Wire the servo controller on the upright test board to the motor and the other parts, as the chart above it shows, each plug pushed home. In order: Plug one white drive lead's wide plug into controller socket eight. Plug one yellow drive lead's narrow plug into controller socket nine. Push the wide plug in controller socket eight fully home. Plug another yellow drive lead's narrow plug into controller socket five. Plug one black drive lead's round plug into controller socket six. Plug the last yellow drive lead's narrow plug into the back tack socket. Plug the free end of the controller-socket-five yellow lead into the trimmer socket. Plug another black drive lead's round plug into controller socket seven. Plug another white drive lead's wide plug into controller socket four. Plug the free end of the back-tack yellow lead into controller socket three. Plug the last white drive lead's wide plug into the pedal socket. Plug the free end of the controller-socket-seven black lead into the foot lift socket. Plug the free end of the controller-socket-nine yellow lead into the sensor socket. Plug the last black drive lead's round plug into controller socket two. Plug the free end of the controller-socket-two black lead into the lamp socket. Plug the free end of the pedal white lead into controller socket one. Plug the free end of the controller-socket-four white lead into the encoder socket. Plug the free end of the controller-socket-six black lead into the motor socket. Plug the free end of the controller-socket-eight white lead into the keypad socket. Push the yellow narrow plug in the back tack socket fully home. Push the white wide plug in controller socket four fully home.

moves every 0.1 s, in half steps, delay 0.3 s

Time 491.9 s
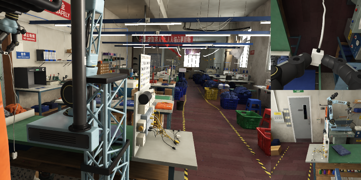C508 R319492525467594510473501404017t500480675i530594677m500520677r470594677e453420483

B459500495
R504498498 B453500495
B447500495
B442501495
B438501495
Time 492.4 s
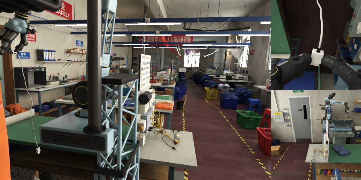C508 R336492521467594510473501404017t500480675i530594677m500520677r470594677e466420479

B434501497
B431501498
B428501498
B427501499
B427501500
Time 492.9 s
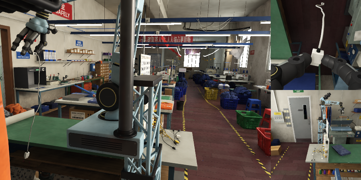C508 R368492514467594510472501404017t500480675i530594677m500520677r470594677e497420472

B427501500
B428500501
B430500502
B433500500
B437501499
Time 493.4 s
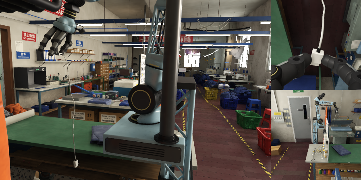C508 R409492503467594510472501404017t500480675i530594677m500520677r470594677e542420460

B441500500
B446500502
B451500501
B457500500
B464500500
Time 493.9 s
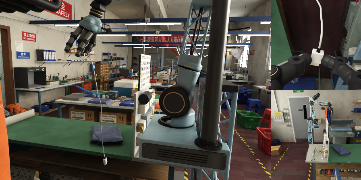C508 R441492495467594510472501404017t500480675i530594677m500520677r470594677e574420451

B471500500
B478500500
B486500500
B494500500
B497500502
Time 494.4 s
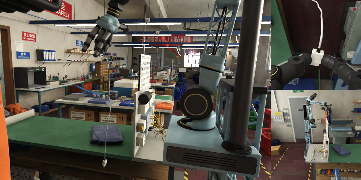C508 R459492490467594510472501404017t500480675i530594677m500520677r470594677e591420447

B496500507
B492500513
B488500519
B484500524
R499500498 B481500529
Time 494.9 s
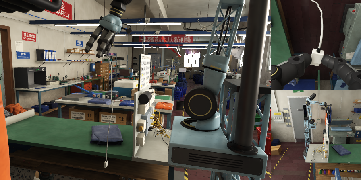C508 R461492487467594510473501404017t500480675i530594677m500520677r470594677e595420446

B477500534
B473499540
B470499545
B467499548
B464499553
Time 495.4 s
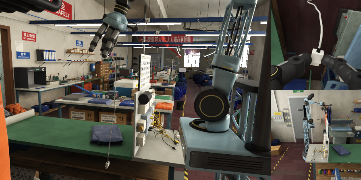C508 R469492470466594506485501401017t500480675i530594677m500520677r470594677e606420445

R502500499 B461498559
B458498563
R502498499 B455498565
B453497568
B451497572
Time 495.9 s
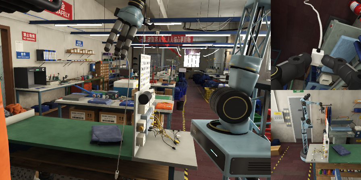C508 R487492442466594499505501400017t500480675i530594677m500520677r470594677e627420445

B450497574
B448496576
B446496579
B445496578
R501500502498500501500 B445496580
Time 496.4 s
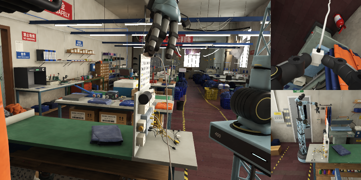C508 R516492416467594491529501404017t500480675i530594677m500520677r470594677e648420451

R500500500 B444496581
B444495582
B444495582
B444495580
Rt500511495i500501499m500484494r500501499 B444496578
